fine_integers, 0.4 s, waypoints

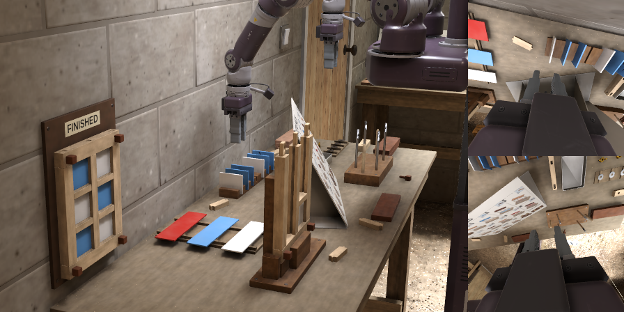R 329 -271 371, -1 1 -100, 0 -100 -1, 34. L 520 14 186, -1 1 -100, -2 -100 -1, 27. Base. Camera -209 1917 710, 35 -90 -27, -93 -37 1
32891,-27051,37102,-31360,-10,97,3417,51961,1385,18578,-31355,259,88,2700,0,0,0

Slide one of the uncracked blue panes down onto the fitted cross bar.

32905,-26954,37111,-31384,-5,105,3417,51991,1460,18569,-31380,258,91,2700,1639,-5437,25
